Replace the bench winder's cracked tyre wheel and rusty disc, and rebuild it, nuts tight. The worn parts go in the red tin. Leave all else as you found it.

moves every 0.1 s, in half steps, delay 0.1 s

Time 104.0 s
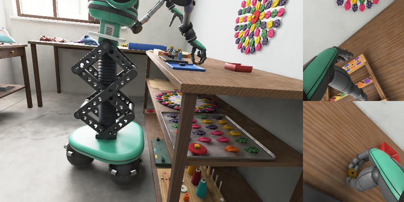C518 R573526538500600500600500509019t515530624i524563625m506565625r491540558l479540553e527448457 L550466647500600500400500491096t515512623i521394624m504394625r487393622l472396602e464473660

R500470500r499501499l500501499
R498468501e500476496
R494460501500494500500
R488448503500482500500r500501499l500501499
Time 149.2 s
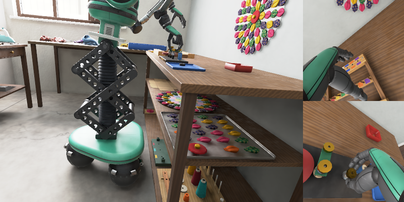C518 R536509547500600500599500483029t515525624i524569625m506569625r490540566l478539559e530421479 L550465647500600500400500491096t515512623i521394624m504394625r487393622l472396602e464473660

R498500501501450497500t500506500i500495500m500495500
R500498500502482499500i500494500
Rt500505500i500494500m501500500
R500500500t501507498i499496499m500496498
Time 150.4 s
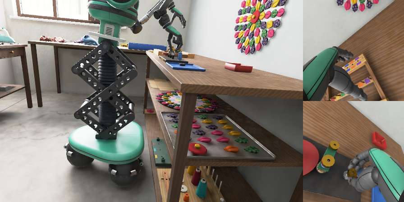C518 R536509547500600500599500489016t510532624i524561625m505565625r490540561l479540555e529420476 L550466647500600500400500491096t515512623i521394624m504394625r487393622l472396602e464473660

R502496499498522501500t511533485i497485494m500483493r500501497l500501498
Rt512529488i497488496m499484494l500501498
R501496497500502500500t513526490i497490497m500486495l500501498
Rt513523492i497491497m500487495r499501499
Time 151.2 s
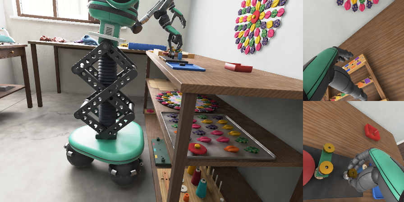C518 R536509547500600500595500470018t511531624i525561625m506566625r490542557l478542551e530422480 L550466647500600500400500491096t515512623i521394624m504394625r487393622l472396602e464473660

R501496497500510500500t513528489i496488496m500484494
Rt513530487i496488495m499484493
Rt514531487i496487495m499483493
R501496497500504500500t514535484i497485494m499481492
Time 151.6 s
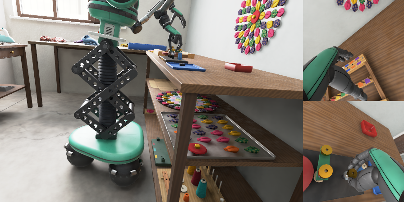C518 R536509547500600500593500463018t511531624i524561625m505566625r490543556l478542551e531423482 L550466647500600500400500491096t515512623i521394624m504394625r487393622l472396602e464473660

R503496497500516500500t515546473i496478490m500475487
R503496497500528500500t516547472
R503496497500522500500i495477490m500475487
R503496497500510500500t516545474i495478490m502477488
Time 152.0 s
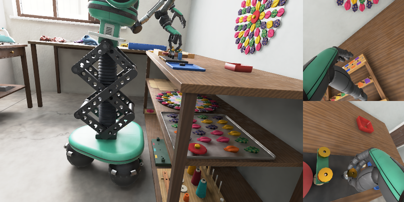C518 R536509547500600500588500452016t511532624i525560625m503564625r490543556l478542551e531424484 L550466647500600500400500491096t515512623i521394624m504394625r487393622l472396602e464473660

Rt516543476i496479491m501478489
Rt516541479i496481492m500479490
R504496498500504500500t515536483i494484493m501482492
R504498498500516500500t515533485i494485494m499484493
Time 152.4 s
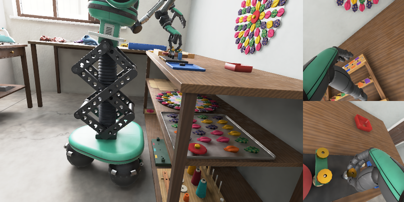C518 R536508547500600500587500451017t512531624i525561625m507565625r490543556l478542551e531425484 L550465647500600500400500491096t515512623i521394624m504394625r487393622l472396602e464473660

R502498499500528500500t515531486i496485494m498484493e501504517
R500498496498524501500t510528488i497487495
Rt491514494
Rt491509496i499488495m501487494
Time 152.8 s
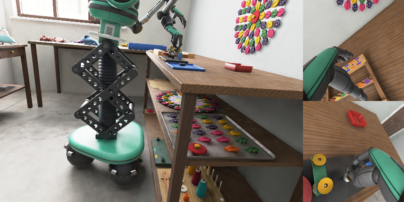C518 R538509547500600500579500438000t528551617i522557624m505560624r490543556l478542551e531425487 L550466647500600500400500491096t515512623i521394624m504394625r487393622l472396602e464473660

Rt491508497i499489496m500489495
Rt492507497
R490490502t491502500i499493498m499492497r500499502l501499501
R490482502t491489505i500501500m500499499r500496504l501499504
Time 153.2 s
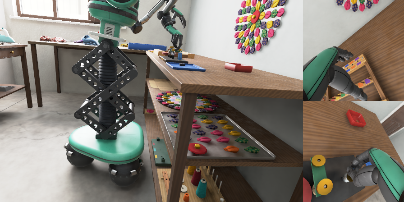C518 R538508547500600500578499438000t528552617i523557624m506559624r490543556l478542551e531425487 L550466647500600500400500491096t515512623i521394624m504394625r487393622l472396602e464473660

R490476502t489479507i501506501m501504501r500498508l500499505
R492476501t489482506i501504501m501502501r500499505l500499504
R498482501t494483503i500508501m501507501r500500503
R500490500t498489501i500508500m500507500r500500502l500500502
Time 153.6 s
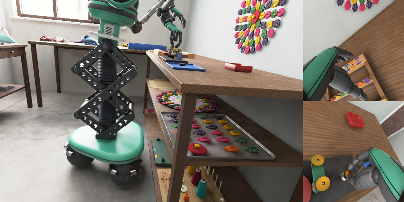C518 R536504547500600500579500438013t516534624i524562625m506562625r490541563l478540556e531424486 L549465647500600500400500491096t515512623i521394624m504394625r487393622l472396602e464473660

Rr500500502l500500502
R500498500t500496500r500500502
Rr500500502
Rl500499501
hold
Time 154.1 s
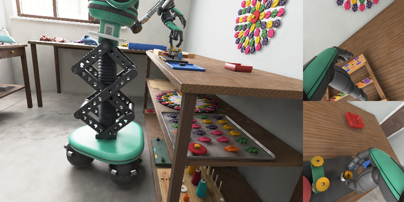C518 R536503547500600500579500438029t515525624i524569625m506569625r490540566l478540558e531423486 L550466647500600500400500491096t515512623i521394624m504394625r487393622l472396602e464473660

R499504498500494500500
R497510497500486500500l501500501
R497516497500482500500
R497520499500482500500
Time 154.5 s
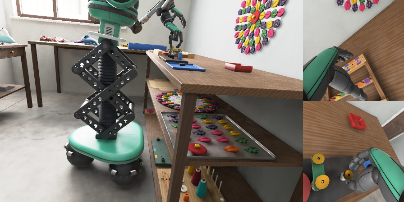C518 R536504547500600500583500444030t515524624i524569625m506569625r490540566l479539559e531423485 L550466647500600500400500491096t515512623i521394624m504394625r487393622l472396602e464473660

R499520498
R502518499502496499500
R500512500
R500504500500500500500
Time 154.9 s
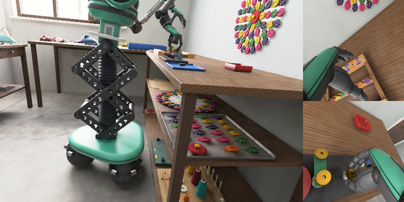C518 R536509547500600500587500450030t515524624i524569625m506569625r490540566l479539560e531425484 L550466647500600500400500491096t515512623i521394624m504394625r487393622l472396602e464473660

hold
Rt500503500i500498500m500498500
Rt500505500i500493500m500495500
Rt500505500i500490500
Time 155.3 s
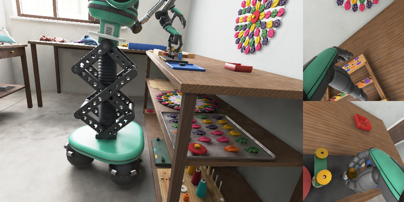C518 R536509547500600500586500450027t515526624i524568625m506568625r490540566l479539560e531425484 L550466647500600500400500491096t515512623i521394624m504394625r487393622l472396602e464473660

Rt500501500i500495500m500495500
Rt500502500i500499500m500499500
Rt502521494i498491497m500492497r500500499l500500499
Rt505541481i497481492m499482491r500500497l500500497
Rt508553467i496473487m498475486
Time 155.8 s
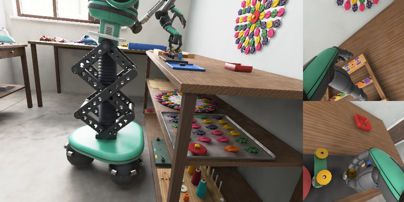C518 R536509547500600500586500450020t515528625i524563626m506564625r490540566l479539559e531425484 L550466647500600500400500491096t515512623i521394624m504394625r487393622l472396602e464473660

R499498498500502500500m498475486r500500497l501500497
R499498498500512500500i496472486m498474485r500500497l501501498e500498509
R502496499500526500500t503549469r500500497l501501498
R502496499500534500500t503547471i498473487m497475486r500500497l500500498
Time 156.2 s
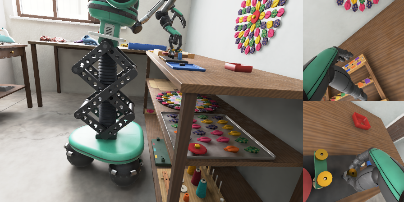C518 R536509547500600500583500444016t519532624i522562625m507563625r490540562l479540556e531425485 L550466647500600500400500491096t515512623i521394624m504394625r487393622l472396602e464473660

R501496497500534500500t502544475i497476490m498476488r500500497l500500498
R501496497500534500500t503541478i498480491m498478489l500500498
R501494497500534500500t503538481i496483493m497480491r500501497l500501498
R501496497498522501500t504534485i494491496m498482492l500501498
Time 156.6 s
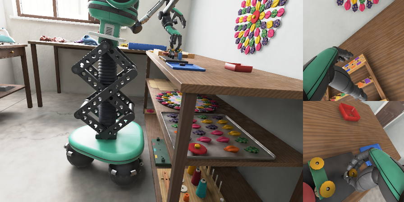C518 R537509547500600501567500425013t513531624i527555623m505565626r490540559l479540553e532428489 L550466647500600500400500491096t515512623i521394624m504394625r487393622l472396602e464473660

Rt507529488i496496498m502483492
R497496493500502500500t508526490i498497499m500484493r499501499l500501499
Rt508525491m499482492
R498496494500504500500t508531486i497490496m499480490r499502499
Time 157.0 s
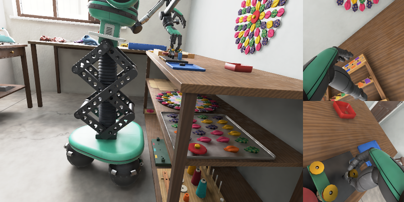C518 R537509547500600500562500421016t512531624i524559624m507566626r490541557l478541551e532429490 L550466648500600500400500491096t515512623i521394624m504394625r487393622l472396602e464473660

R499496494500516500500t510546474i496481491m498473485
R499496494500528500500t511550468i496478489m498471483e500502509
R499496494500522500500t512552467i496477489m497469482
Rt514552467m497468482
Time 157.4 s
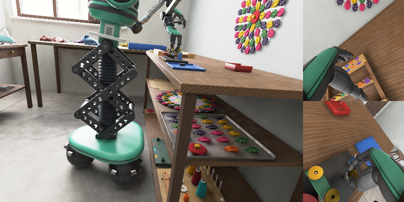C518 R537509547501600500551500414015t509531624i522557624m507565625r490543556l478542551e532430491 L550466648500600500400500491096t515512623i521394624m504394625r487393622l472396602e464473660

Rt517552466
Rt517551468i498480491m498469483
R493496494499504503500t516549471i498483492m499472484
R495496493499516503500t516547473i498484493m498472485
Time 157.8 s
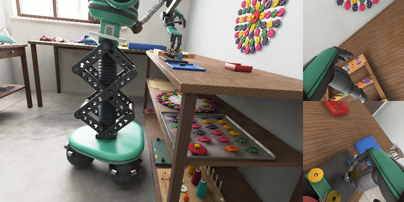C518 R538509547501600500550500413015t509530624i522557624m507565626r490543556l478542551e532430491 L550466648500600500400500491096t515512623i521394624m504394625r487393622l472396602e464473660

R495496493498528501500t516545475m498473485
R494496492500522500500t517544477i499485494m499474486
R493496494500510500500t518543478i499487494
R493496494t518542479i499488495
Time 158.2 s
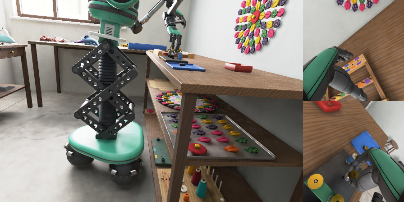C518 R538508547501600500538500408015t508530624i522556624m506565626r490543556l478542551e532431492 L550466648500600500400500491096t515512623i521394624m504394625r487393622l472396602e464473660

Rt518541480i499489495m500475487
Rt517539482i498491496m500478489
R496498495501508502500t515532487i498495498m501482492e499494503
R496498495501514502500t513526491i498497499m502485494e497486508
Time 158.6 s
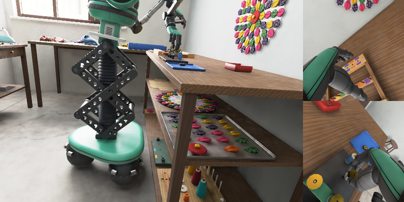C518 R537508547500600500538500407015t514530624i524557624m502564625r490543556l478542551e532431492 L550466648500600500400500491096t515512623i521394624m504394625r487393622l472396602e464473660

R486500504498512505500t511523492i498494498m503487494e482438538
R483504507497510508500m501485493e445370585
R497500499500518500500t508522492i497488496m500483492e412348599
R507496495502518495500t506526490i495480493m500481491e434408564
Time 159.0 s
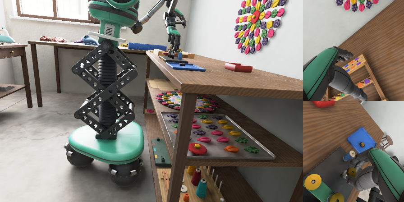C518 R536509547498600499530499405018t517532624i526564626m506565626r490543556l478542551e527416501 L550466647500600500400500491096t515512623i521394624m504394625r487393622l472396602e464473660

Rt508534485i495479492m499478489e475472522
Rt509535484
Rt510535484
Rt508526490i497487495m501485493
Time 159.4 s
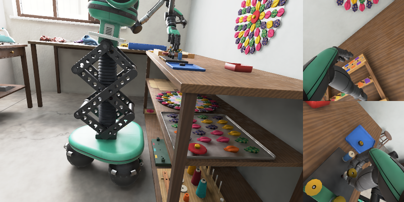C518 R537509546500600500525500403016t514530624i525561626m504563625r490543556l478542551e518405510 L550466647500600500400500491096t515512623i521394624m504394625r487393622l472396602e464473660

Rt503508498i499497499m501496498
Rt501500500i500501500m501501500
Rt501499500i500502500m500501500
Rt501499500i500502500m500502500
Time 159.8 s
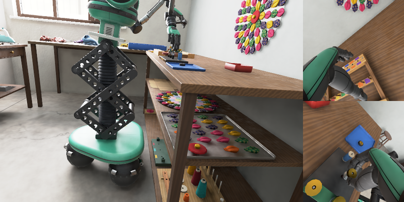C518 R537508546500600500524500403020t513528625i526562626m505565626r490543556l478542551e518405510 L550465647500600500400500491096t515512623i521394624m504394625r487393622l472396602e464473660

Rt501499500i500503500m500502500
Rt501498500i500503500m500503500
hold
Rm500500499
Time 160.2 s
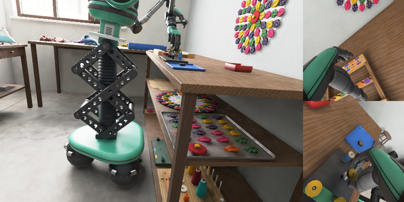C518 R537508546500600500524500403026t514526625i526565626m505568626r490543556l478542551e518405510 L550466647500600500400500491096t515512623i521394624m504394625r487393622l472396602e464473660

Rt501500500i499502500m500498500r500499502l500499501
Rt501501500i499501500m501498500r500499504l500500503
Ri499500500l500499504
Rt500501500i499499500r500499506l501497504
R500500500500490500500t500498500i499502500m501503500l501498505e505502491
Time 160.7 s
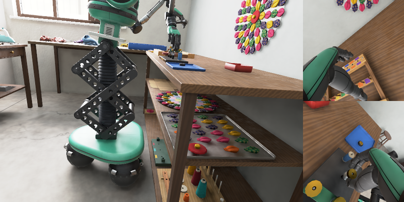C518 R537508546500600500524500403026t515526625i525567626m506567626r490542559l478541554e518405510 L550466647500600500400500491096t515512623i521394624m504394625r487393622l472396602e464473660

R497502499500450500500r500499504e521510463
R495502498500410500500e538526431
R495500498502394499500r500500502l500500502e544540409
R497500499502392499500e540546396
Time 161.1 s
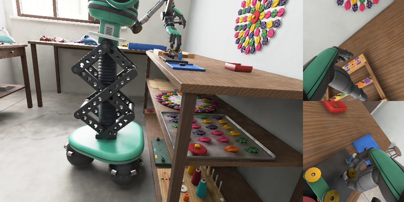C518 R537509546499600499556500417030t515524625i524569626m506570626r490541564l478539558e523408502 L550466648500600500400500491096t515512623i521394624m504394625r487393622l472396602e464473660

R498498501501392497500r500500501e532556388
R499498503501402497500t500505500i500495500m500496500e515540400
R498498501501442497500t500507500i500493500m500494500l501500500
R497500499502480499500m500494500
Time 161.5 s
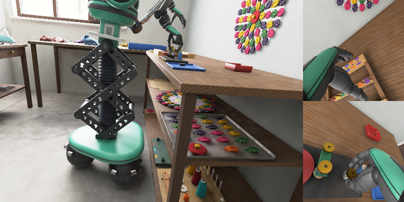C518 R536509547499600500598500482028t515525625i524568626m507569626r490541566l478539560e529417480 L550465647500600500400500491096t515512623i521394624m504394625r487393622l472396602e464473660

Rt500501499i500498499m500499499
R500500500500500500500t501518494i498490496m499491496r500500499l500500498
Rt503531487i497484494m499485493r500500497
R500500500500504500500t505539481i497480492m499481491l501500497
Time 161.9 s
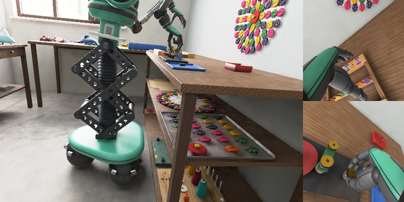C518 R536509547500600500600500491020t515529624i524564625m506566625r490541566l479539559e529417477 L550466647500600500400500491096t515512623i521394624m504394625r487393622l472396602e464473660

R500498500500516500500t506542478i497478491m499479490r500500497
R500496500500528500500t505541478r500500497l501501497
R503496501500534500500t505540479
R503496501500534500500t506536482i496482493m500480491r500500497l500500498
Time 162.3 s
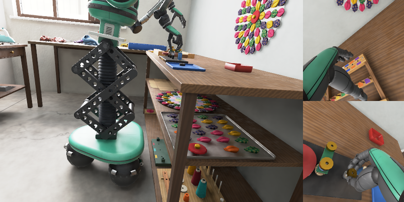C518 R536509547500600500598500480017t514532624i525561625m506565625r490540562l479539556e529419480 L550466647500600500400500491096t515512623i521394624m504394625r487393622l472396602e464473660

R502496499500534500500t507532486i496487495m500483493r500501497l500500498e507522517
R502496499500532500500t509526490i497491497m499486494l500500498e509534511
R502496499500520500500t510521493i497494498m498488495r500501497l500501498
R501496497t511517495i498496498m499490496l500501498
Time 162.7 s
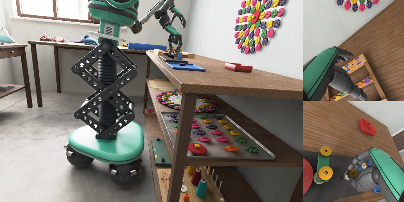C518 R536509547500600500590500457017t509531624i524560625m507566626r490541559l479540553e531424484 L550466647500600500400500491096t515512623i521394624m504394625r487393622l472396602e464473660

Rt512514496i498497499m500491497r500501498
Rt511513497i499497499m499492497l500501499
R501496497500504500500t510519494i498494498m499487495
R501498497500518500500t510533486i497486495m498481491r500501501
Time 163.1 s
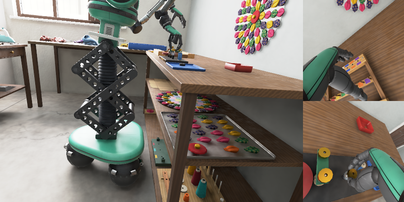C518 R536508547500600500589500454019t512530624i524561625m507567626r490542556l478541551e531424484 L550465647500600500400500491096t515512623i521394624m504394625r487393622l472396602e464473660

R501498497500528500500t511544475i496480491m499475487r500501500
R501498497498520501500t512545475
Ri497480491m502478489
Rt516545474i497479490
